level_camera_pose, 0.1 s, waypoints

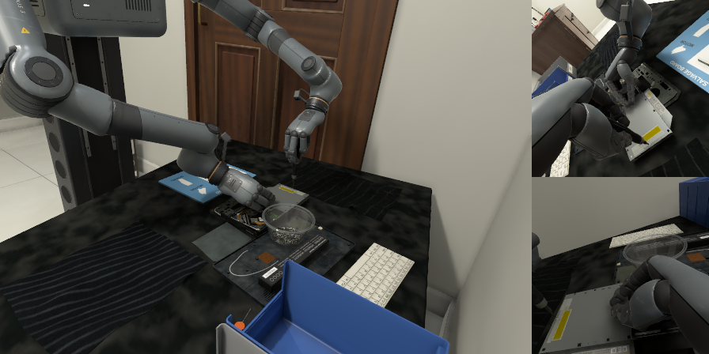R 36 427 749, 64 63 45, 58 -1 -82, 0, tips 17 42 123, 24 54 125, 6 44 71, -13 41 63. L 109 339 839, 3 100 -4, 60 1 80, 8, tips 16 -34 123, 25 -58 124, 6 -59 124, -14 -43 56. Base. Camera 960, 3 44 90, 100 -7 0
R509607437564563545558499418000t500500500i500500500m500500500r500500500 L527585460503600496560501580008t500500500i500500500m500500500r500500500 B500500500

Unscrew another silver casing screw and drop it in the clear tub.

R509607437564562545558500418000t499501500i500498500r500499501 L527585459504600496539502592000t504465483i499518492m500520488
